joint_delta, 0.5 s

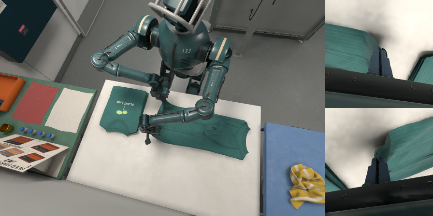R joints 96 24 -113 130 -113 56 -78, 297 -1 912, 10 30 -95, -20 94 28, 3. L joints 89 8 -103 70 86 -84 -106, 529 40 915, 6 16 -98, 21 -97 -15, 2. Torso joints 417. Base. Camera 657 221 1886, -30 -20 -93, -43 90 -6

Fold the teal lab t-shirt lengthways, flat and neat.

R551432616457671521476497 L583666526700511504528499 B500500500
